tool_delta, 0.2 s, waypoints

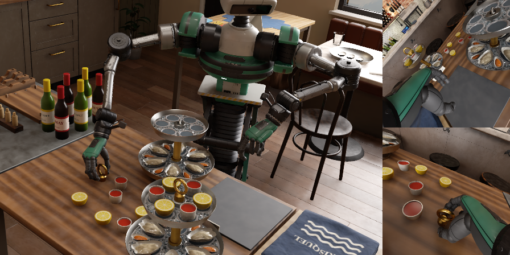R -242 1038 1539, 29 94 -20, -59 1 -81, 40, tips 15 19 124, 24 75 125, 7 75 125, -10 40 66, -21 39 60. L 286 841 1440, 1 100 1, 88 -1 47, 50, tips 15 -14 125, 24 -79 125, 6 -79 125, -10 -40 66, -21 -39 60. Base. Camera 1061, 4 46 88, 100 -9 0

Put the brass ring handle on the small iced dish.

R501501505500500500501t500500500i500500500m500500500r500500500l500499499 L500500500500500500501t500500499i500501500m500500500r500501499l500500500 B500500500
